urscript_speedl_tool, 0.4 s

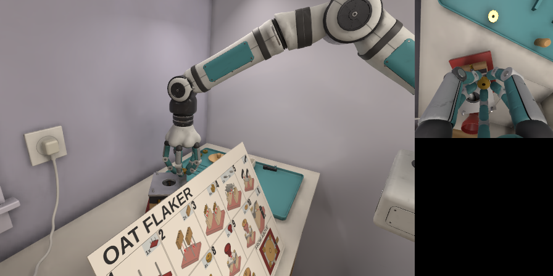R -63 351 640, 0 100 0, 47 0 -88, 27, tips 0 -21 146, 21 -7 146, 13 17 147, -13 18 146, -22 -7 147. Base. Camera 1259, 1 36 93, 100 -4 0

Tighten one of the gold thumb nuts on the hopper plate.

speedl(in_tool([0.000, 0.002, 0.002, -0.01, 0.01, -1.17]), a=5)
rq_move(241)
set_thumb([0.000, -0.001, 0.001])
set_index([-0.007, 0.002, 0.000])
set_middle([0.000, -0.001, 0.001])
set_ring([0.001, 0.000, 0.001])
set_little([0.003, 0.000, 0.000])
set_base([0.000, 0.000, 0.000])
